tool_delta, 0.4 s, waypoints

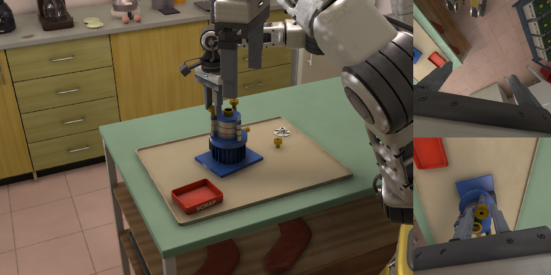R 2 615 1284, 0 100 0, -61 0 80, 34. L 47 274 686, 0 100 0, -37 0 -93, 110. Base. Camera 804, -1 49 87, 100 3 0

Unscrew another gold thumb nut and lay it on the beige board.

R500500500500500599500 L501501500 B500500500
